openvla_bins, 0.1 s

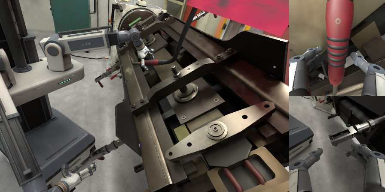R -296 359 794, 29 -16 94, 93 -20 -31, 71, tips 0 -45 146, 12 43 146, -12 44 147. L 35 -225 1117, 39 60 70, -43 79 -44, 71, tips 0 44 145, 12 -43 147, -12 -46 146. Camera 1273, 16 -80 -58

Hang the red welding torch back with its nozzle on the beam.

128 128 128 128 128 128 145 128 128 128 128 128 128 128 128 128 126 125 124 128 128 128 145 128 128 128 128 128 128 128 128 128
